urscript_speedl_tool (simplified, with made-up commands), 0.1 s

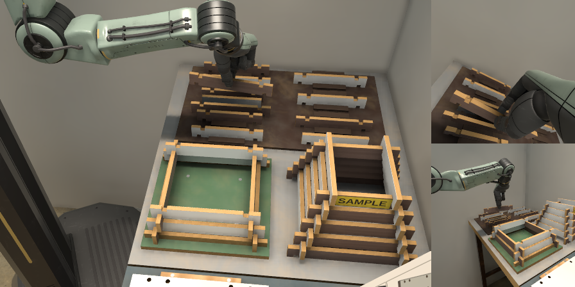R 21 684 862, 0 100 2, 38 -2 93, 0, tips 19 44 148, 22 67 150, 8 52 80, -13 49 71. Base. Camera 818, -2 73 69, 100 2 0

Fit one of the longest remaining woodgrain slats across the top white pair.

speedl(in_tool([-0.055, -0.231, -0.037, -0.04, -0.04, 1.14]), a=5)
rq_move(255)
set_thumb([0.000, 0.000, 0.000])
set_index([0.000, 0.000, 0.000])
set_middle([0.000, 0.000, 0.000])
set_ring([0.000, 0.005, -0.016])
set_base([0.000, 0.000, 0.00])
